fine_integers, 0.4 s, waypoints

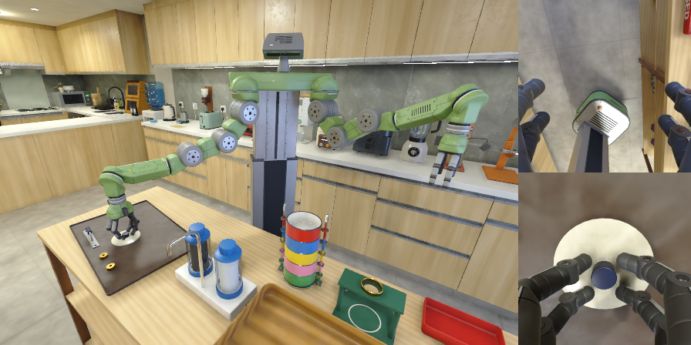R 318 -730 30, 0 0 -100, -71 70 0, 22, tips 18 -19 146, 18 19 146, -18 19 147, -18 -19 147. L 598 425 335, 0 0 -100, 60 -80 0, 115, tips 19 66 147, 18 -65 147, -18 -65 147, -18 65 147. Base. Camera 1241 -318 642, -92 15 -37, 16 99 1
31797,-73006,2953,12175,-28947,-30,2230,1850,-1907,14640,1842,1922,14638,-1842,1850,14661,-1842,-1872,14655,59831,42536,33524,29830,9849,8,11499,1873,6563,14694,1842,-6537,14715,-1842,-6547,14714,-1842,6529,14651,0,0,0

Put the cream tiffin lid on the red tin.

31760,-73062,2828,12176,-28948,-29,812,1850,-1041,14642,1842,1167,14641,-1842,1020,14665,-1842,-1042,14660,59845,42542,33511,29826,9847,6,11499,1870,6556,14697,1842,-6520,14713,-1842,-6526,14713,-1842,6536,14644,-5,-12,4
